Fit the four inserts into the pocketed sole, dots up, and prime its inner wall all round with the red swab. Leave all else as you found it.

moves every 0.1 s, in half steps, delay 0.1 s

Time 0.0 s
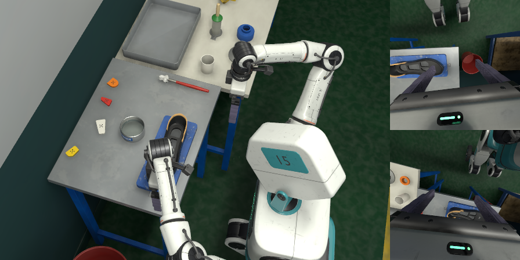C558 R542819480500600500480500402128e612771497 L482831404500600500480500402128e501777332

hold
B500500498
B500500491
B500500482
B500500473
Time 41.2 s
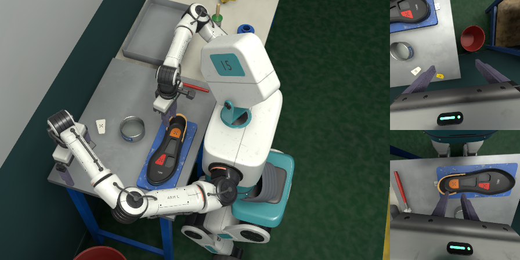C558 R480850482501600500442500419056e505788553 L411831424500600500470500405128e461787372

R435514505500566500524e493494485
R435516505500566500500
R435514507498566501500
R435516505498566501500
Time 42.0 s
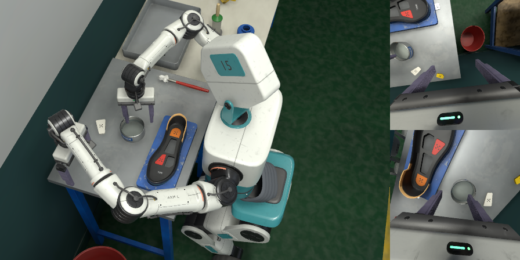C558 R451856485501600497400501508080e499789544 L411831424500600500470500405128e461787372

R435514505501566502500
R435512505501566504500
R435514505499566502500
R433514508499566502500
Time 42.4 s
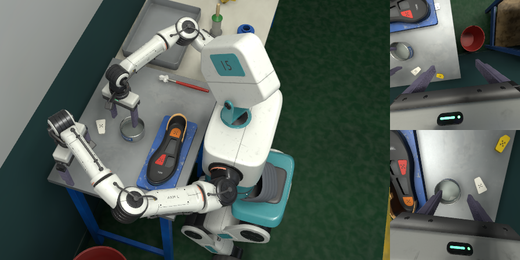C558 R437859486499600497417501556080e495791536 L411831424500600500470500405128e461787372

R435516505499566502500
R435516505499566504500
R435514507501564504500
R439512506501560502500
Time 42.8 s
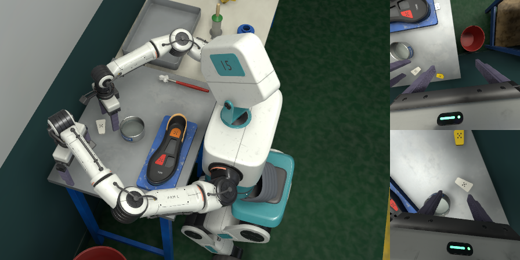C558 R422862488496600498455500589080e490796526 L411831424500600500470500405128e461787372

R455510503499546502500
R470506503501530502500
R484502503501516502500
R492502500501508502500
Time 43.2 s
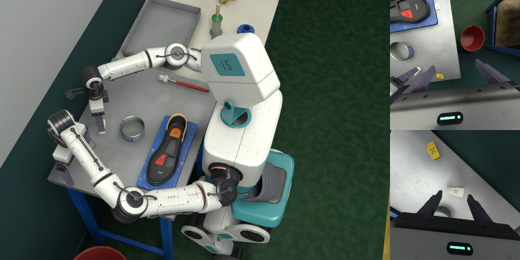C558 R415864488496600499479500598080e488800517 L411831424500600500470500405128e461787372

hold
hold
hold
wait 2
R499524498500498500500
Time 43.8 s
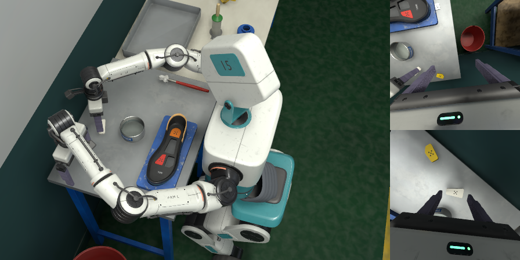C558 R414864489495600499481500598080e488800517 L411831424500600500470500405128e461787372

R499550498
R500554500
R500540500
R501522498
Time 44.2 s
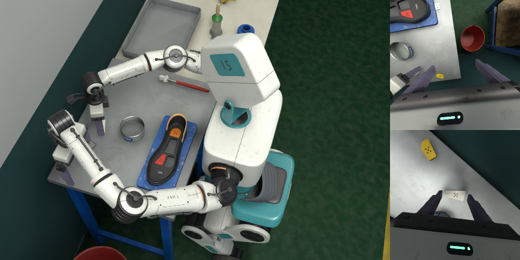C558 R414873489495600499480500598080e487805519 L411831424500600500470500405128e461787372

R502508499
hold
hold
R499500498500500500473
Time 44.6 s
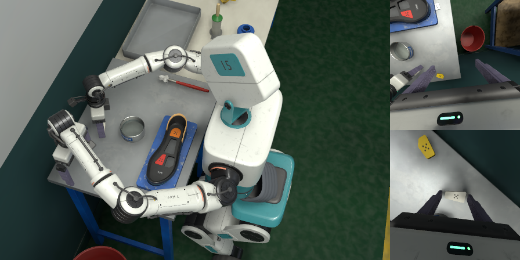C558 R415875488495600499480500598080e487805519 L411831424500600500470500405128e461787372

hold
hold
hold
hold
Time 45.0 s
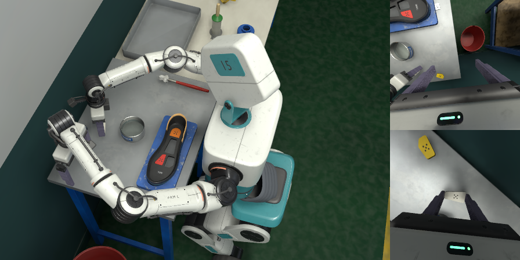C558 R415875488495600499480500598065e487805519 L411831424500600500470500405128e461787372

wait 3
R500474500
R502448499500496500500
R513432496500484500500
R527434492500470500500
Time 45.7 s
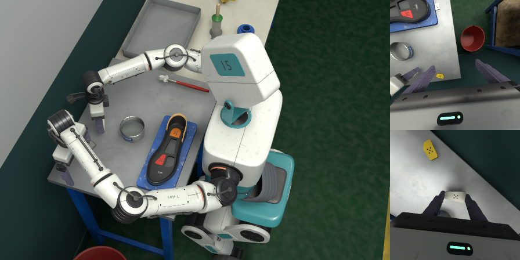C558 R416866488495600499474500597065e488800519 L411831424500600500470500405128e461787372

R538458488500454500500
R550486485499440498500e517470541
R553498482499436498500
R553498482499436498500
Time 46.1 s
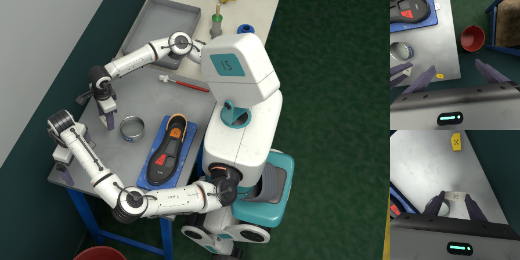C558 R426860485495600497437499578065e492793528 L411831424500600500470500405128e461787372

R554498484499434498500
R554498484499436498500
R553498482499436498500
R553498482500436500500
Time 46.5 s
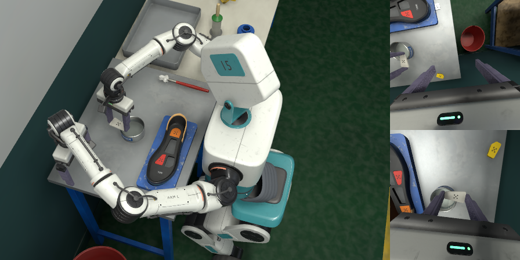C558 R438859481498600495407500538065e494792535 L411831424500600500470500405128e461787372

R554500484500436500500
R555498483499436498500
R555498483501436498500
R554498484501436498500
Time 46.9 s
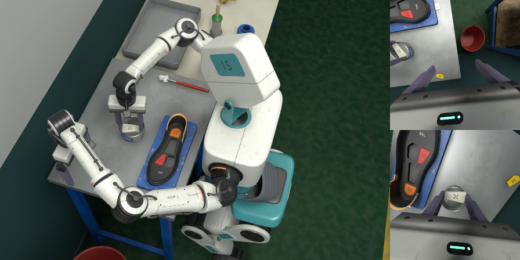C558 R450859477500600495401499489065e496792539 L411831424500600500470500405128e461787372

R554498484499436498500e505496509
R554500484499436498500
R554498484500436500500
R554498484499436498500
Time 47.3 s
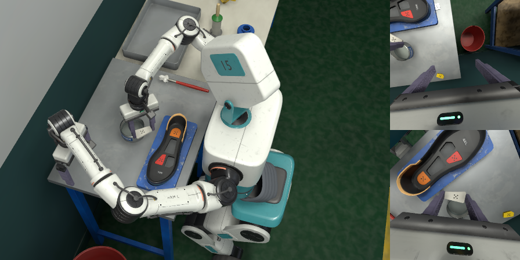C558 R462859473502600496418499443065e497792542 L411831424500600500470500405128e461787372

R554498484499436498500
R554500484502436499500
R552498484502436499500
R546500486499442498500
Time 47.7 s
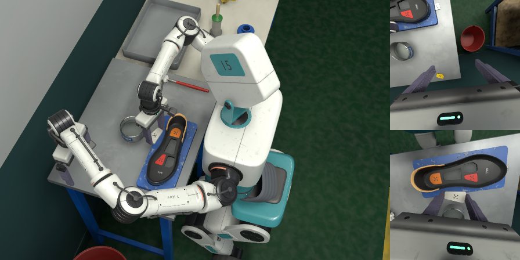C558 R473858470504600498455500411065e496793541 L411831424500600500470500405128e461787372

R531508493499462498500
R515516495499482498500
R505514496
R502508499
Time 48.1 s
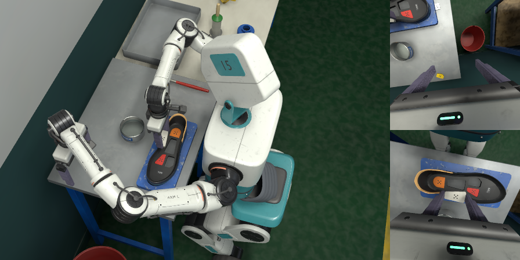C558 R478861468505600499473500404065e495795541 L411831424500600500470500405128e461787372

R500504500500500500500
hold
hold
hold
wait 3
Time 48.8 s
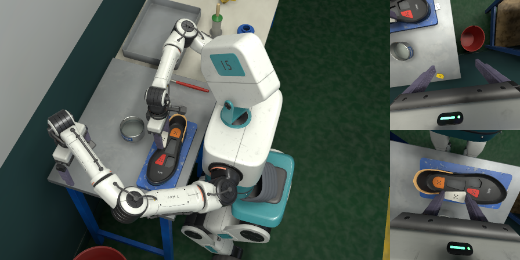C558 R478861468505600498473500404065e495795541 L411831424500600500470500405128e461787372

R525508492494500495500e504498507
R547518488491502490500e503510516
R539528490491502490500
R519536494491500492500
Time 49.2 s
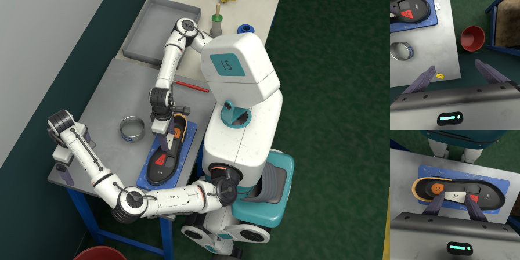C558 R484865466510599493472496404065e495798544 L411831424500600500470500405128e461787372

R506528498494500494500
R501514502
R499506502502500501500
R499504502504500505500
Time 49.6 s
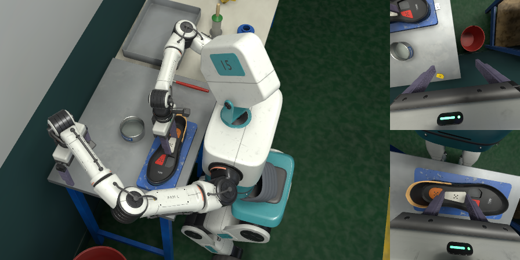C558 R485869466513599491472495404065e495801545 L411831424500600500470500405128e461787372

R497504503506500506500
R499506502509500508500
R499506502509500510500
R498504501507500508510
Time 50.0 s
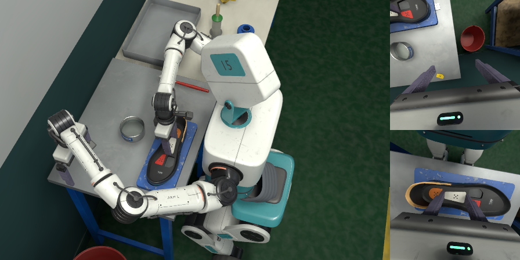C558 R485870466507600496472499404065e495798543 L411831423500600500470500405128e461787372

R498502501506500505508
R498500501
R498498501500500500500
hold
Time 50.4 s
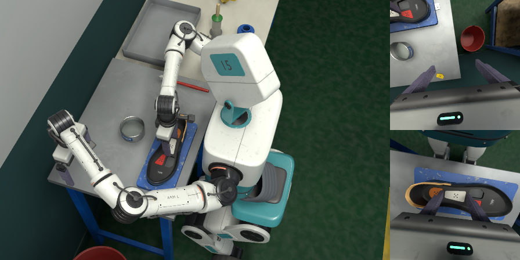C558 R485870466505600499472500404073e494797541 L411831424500600500470500405128e461787372

R502498499
R500496500
R500488500
R500484500500500500467
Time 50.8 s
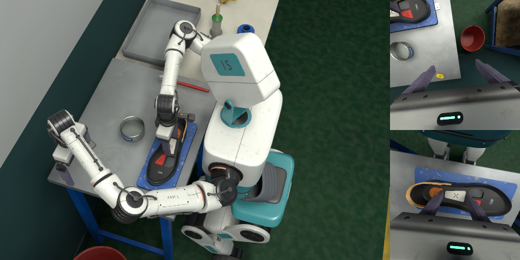C558 R485869466505600498472500404073e494797541 L411831424500600500470500405128e461787372

R499488498501500504500
R498496499502500506500
R500502500502500506500
R500504500502500506500
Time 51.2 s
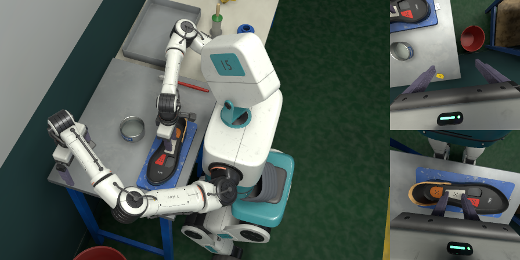C558 R485867466502600499472500404040e495795541 L411831424500600500470500405128e461787372

R500506500
R500508500501500502500
R500512500
R500516500
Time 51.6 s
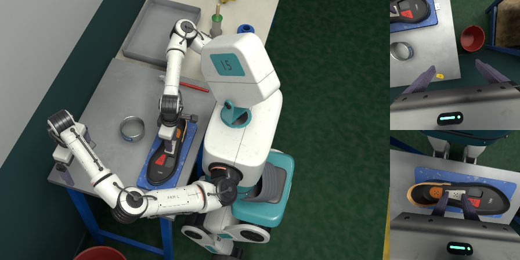C558 R485869466500600500472500404040e495796541 L411831424500600500470500405128e461787372

R500518500
R500516500
R500516500
hold
hold
